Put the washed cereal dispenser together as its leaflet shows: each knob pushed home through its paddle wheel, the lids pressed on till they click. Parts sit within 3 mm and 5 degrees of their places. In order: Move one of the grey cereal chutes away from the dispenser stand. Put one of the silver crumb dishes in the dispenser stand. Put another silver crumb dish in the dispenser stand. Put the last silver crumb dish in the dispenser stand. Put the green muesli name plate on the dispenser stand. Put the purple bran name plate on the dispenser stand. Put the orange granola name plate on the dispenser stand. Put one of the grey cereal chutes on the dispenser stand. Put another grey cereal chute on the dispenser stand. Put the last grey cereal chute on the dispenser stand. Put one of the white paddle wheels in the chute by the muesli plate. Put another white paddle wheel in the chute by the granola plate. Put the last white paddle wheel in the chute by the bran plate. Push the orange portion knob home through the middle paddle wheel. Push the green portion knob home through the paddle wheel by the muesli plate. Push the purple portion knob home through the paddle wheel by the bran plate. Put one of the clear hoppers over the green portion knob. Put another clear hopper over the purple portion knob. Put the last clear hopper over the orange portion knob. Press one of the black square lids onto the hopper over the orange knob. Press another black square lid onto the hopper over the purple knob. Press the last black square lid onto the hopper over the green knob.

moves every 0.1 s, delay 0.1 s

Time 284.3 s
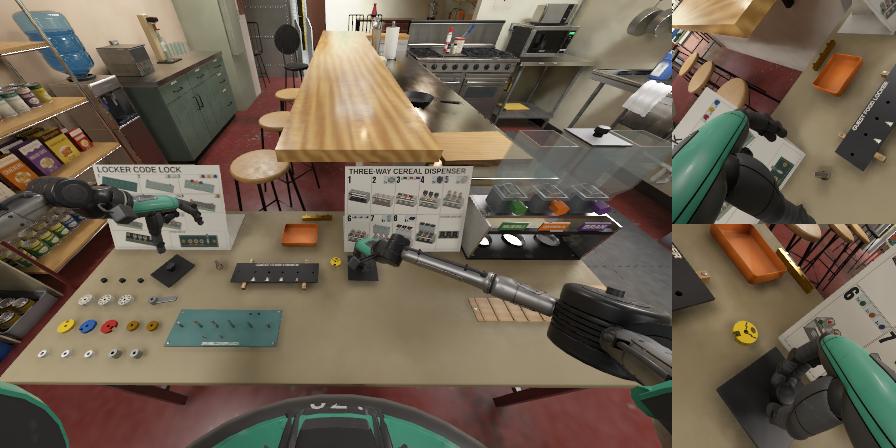C546 R521652353499600499462500593019t515528624i524561625m507562626r490543556l478541552e589576276 L399604344500600499463499407089t515506624i524405625m506400625r490460567l479461560e374550240 E500545

R508456493m499495498e523481498 L477522504501481500500t500488500i500513500m500512500
R512450489t500508498l500500499e527477496 L477522504501481500500t500487500i500512500m500512500
R516447485t501510498i499496499m500494498e529475492 L477522504500481501500t500486500i500507500m500512500
R517446484499499500500t501511497i499495498m500494497 L476522504500481501500t500489500i500505500m500511500
R517446484t501512497i499494498m500493497 L477522504501481500500t500498500m500501500
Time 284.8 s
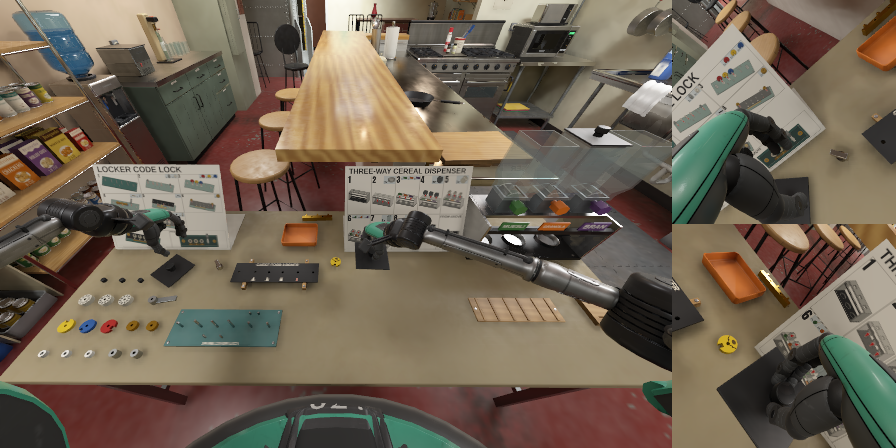C546 R526628348499600500462500593018t516528624i524561625m506562625r490543556l478541551e601566274 L387616346500600499495499400049t515485624i524422625m506420625r490460567l479461560e374553239 E500545

R517446484 L476522504501481500500t501488498i499510499m500505499r500499498l500499498
R518446484500499500500 L476522505500481501500t500498500i500502500m500503500r500499500l500499500
R520446484 L476522505500481501500t500490498i500504499m500507499r500500499l500500499
R523449485499499499500 L476522505501481501500t499504501i501496501m500501501r500500501l500501501
R532456489 L476522504501481501500
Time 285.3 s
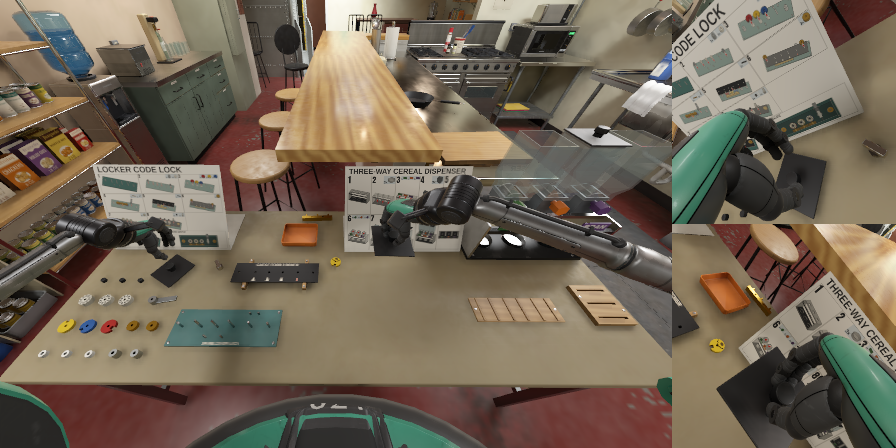C546 R536601340499600500461499592018t516528624i524560625m506562625r490543556l478541551e613554267 L375628348500600499528499404032t516475623i523429625m506428624r490460566l479461559e378561241 E500545

R542466493499499500500 L476522504500481500500l500500501
R552480498 L476522504500481500500
R557493502499499500500 L477523504500482501500
R559503505499499500500 L482526504501486501500
R558506507500499500500 L488527504501490501500
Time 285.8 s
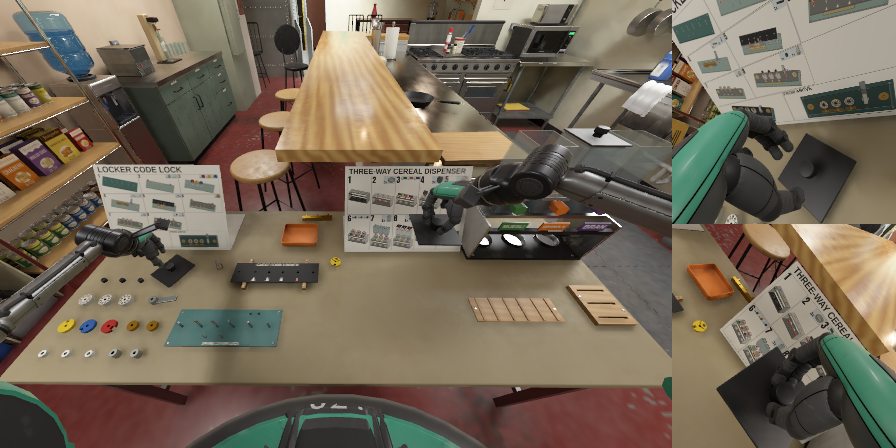C546 R559589339499600499460500591018t516528624i524560625m506562625r490543556l478541551e623542253 L363640349500600499557499418040t515481624i524425626m506426626r490460567l478461560e384571246 E500545

R558508508500499500500 L494519502
R558508507
R558507507
R554507506
R535504504
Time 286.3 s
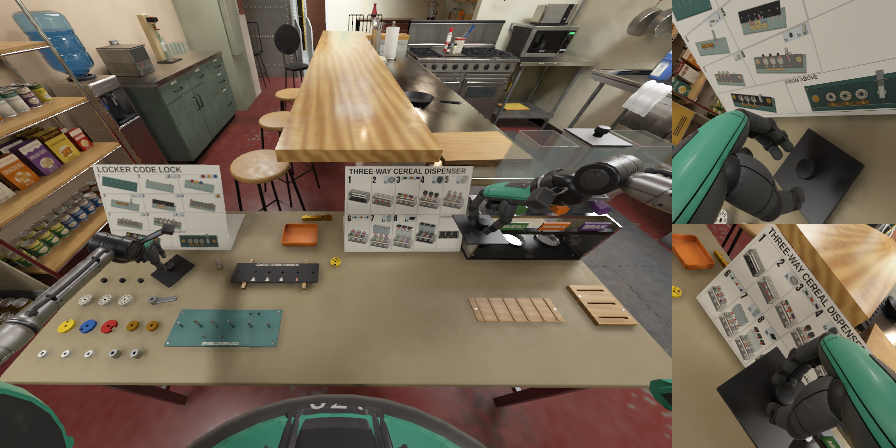C546 R589593342499600499458500591018t516528624i524560625m506562625r490543556l478541551e627536242 L361646350500600500562500422040t515481624i524425626m506426626r490460567l478461560e388575249 E500545

hold
hold
hold
hold
Rt500512497i499495499m500494498
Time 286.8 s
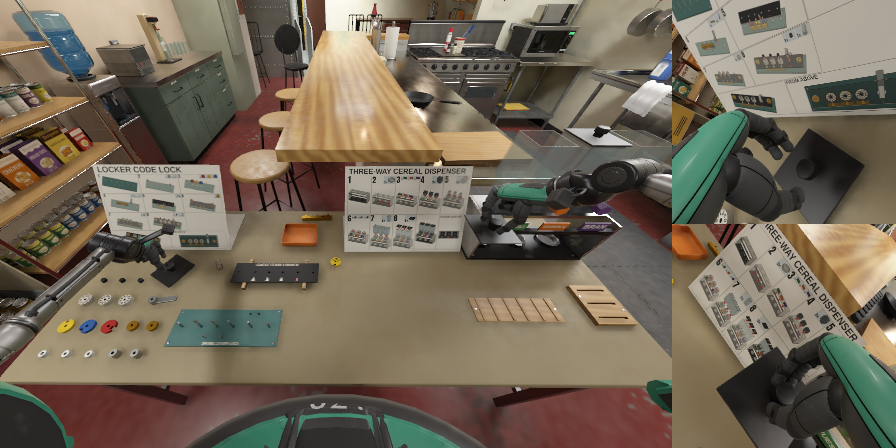C546 R595594343499600499458500591018t516528624i524560625m506562625r490543556l478541551e627535241 L361646350500600500562500422040t515481624i524425626m506426626r490460567l478461560e388575249 E500545

L501503502500499500500
L501510506
R500500500 L502515507
L501517505
L500517502
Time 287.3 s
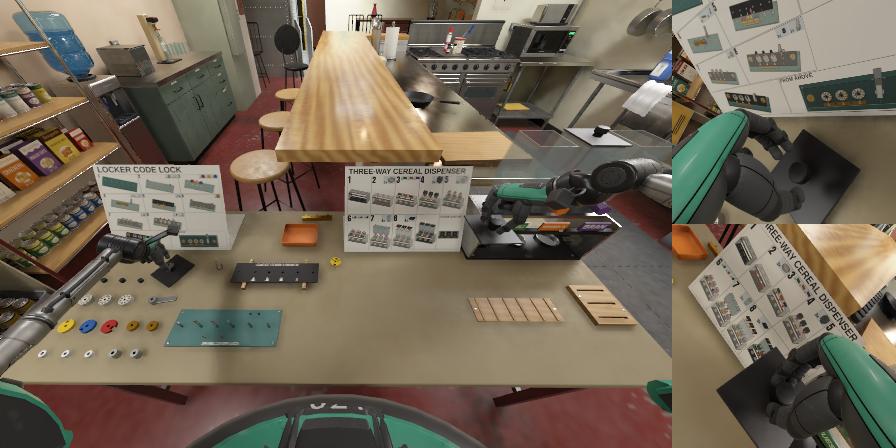C546 R595594343499600499458500591018t515528624i524560625m506562625r490543556l478541551e627535241 L362650352500600500563500422040t515481624i524425626m506426626r490460567l478461560e390576252 E500545

L499517500
L500513499500499500500
hold
L500501500500500500500
hold
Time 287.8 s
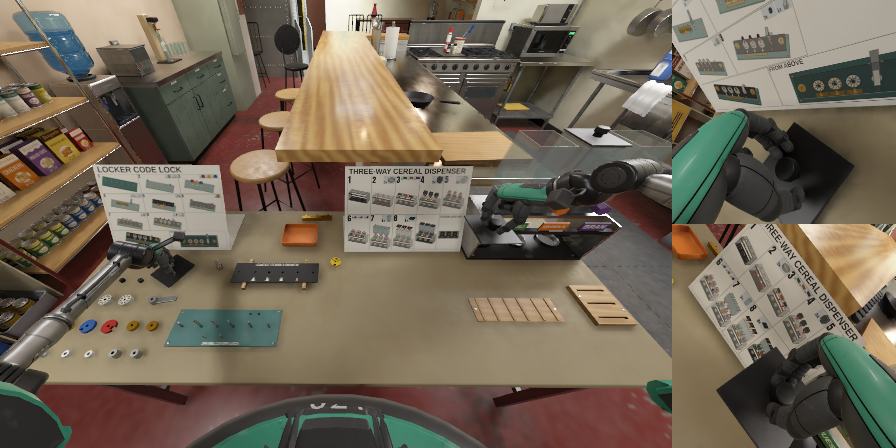C546 R595594343499600499458501591018t515528624i524560625m506562625r490543556l478541551e627535241 L362657352500600499563499422040t515481624i524425626m506426626r490460567l478461560e394579255 E500545

Lt500494500i500507500m500506500
hold
Lt500494500i500507500m500506500
Lt500495500i500507500m500506500
Lt500496500i500507500m500506500
Lt500495500i500507500m500506500
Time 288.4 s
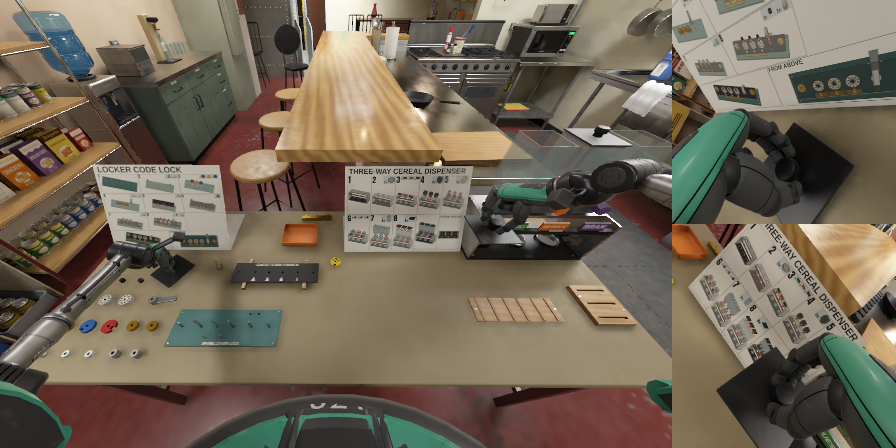C546 R595594343499600499458501591018t515528624i524560625m506562625r490543556l478541551e627535241 L362657352500600499563499422025t515474625i524434626m506434626r490460567l478461560e394579255 E500545

Lt500500499i500503500m500506500
Lt500498499i499504499m500504499
Lt501493498i499505498m500502498r500500499l500500499
Lt501487497i499506498m500502498r500500497l501500497
Lt501484497i499507498m500503498
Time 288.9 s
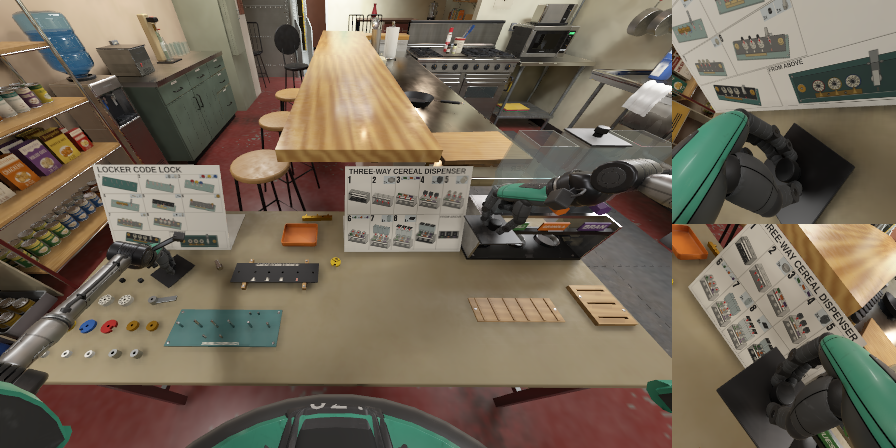C546 R595594343499600499458501591018t515528624i524560625m506562625r490543556l478541551e627535241 L362657352500600499563499422019t515474624i524439626m506440625r490460566l478461560e394579255 E500545

Lt501486497m500504498r500500497l501499497
Lm500505498r500500497
Lr500500497l500500498
Lr500500497l500500498
hold
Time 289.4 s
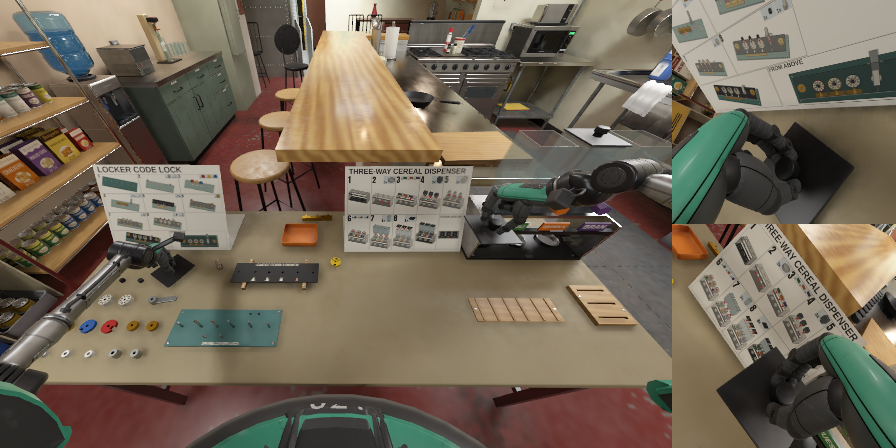C546 R595594343499600499458501591018t515528624i524560625m506562625r490543556l478541551e627535241 L362657352500600499563500422017t515472624i524439626m506439625r490460561l479460555e394579255 E500545

Lt502488497r500500497l500499498
L500494500
L500483500
L503472499500502500500r500499498l500499498
L507466497500506500500
L513466496500511500500
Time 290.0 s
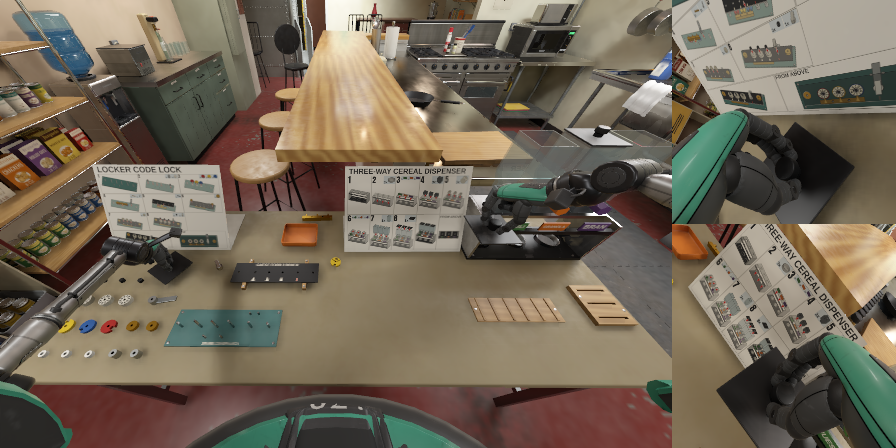C546 R595595343499600499458501591018t515528624i524560625m506562625r490543556l478541551e627535241 L362651352500600499562500422017t515472624i524439626m506439625r490460557l478459552e391577252 E500545

L518468495499515500500r499498499
L522471494499518499500
L523471494499519499500e482477486
L523471494500519499500
L523471494500519500500
